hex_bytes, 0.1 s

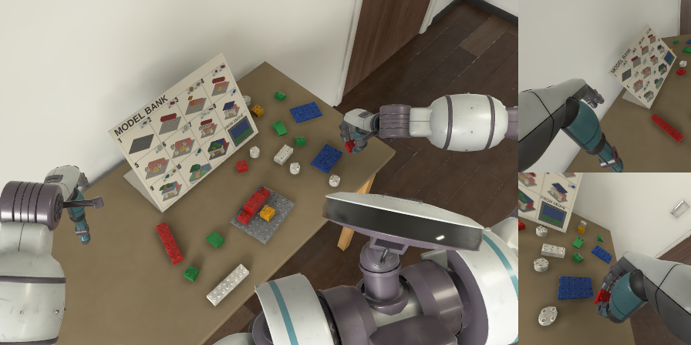R 281 1153 864, 0 100 0, -39 0 92, 25, tips 21 36 152, 29 82 154, 6 82 154. L -398 908 501, 0 100 0, 27 0 -96, 119, tips 22 14 152, 30 -130 154, 6 -130 154. Base. Camera 1240, 0 84 55, 100 0 0

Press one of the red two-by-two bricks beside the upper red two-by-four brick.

9547FA7D48027FC755E88800800800800800800800800800800800800800800800000800800800800800800800800800800800800
